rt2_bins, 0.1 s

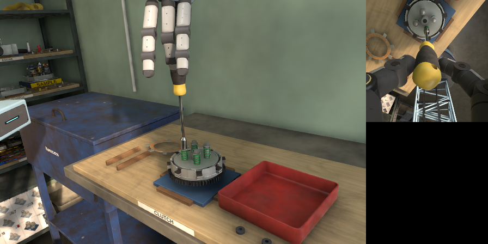R 674 -3 306, 0 0 -100, -13 -99 0, 27, tips 0 -27 175, 30 100 175, 0 24 177, -30 99 175. Camera 723 -590 371, -7 94 -32, 100 5 -7

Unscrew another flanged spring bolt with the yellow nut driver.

0 128 128 128 128 128 161 234 128 128 128 128 128 128 128 128 128 128 127 128
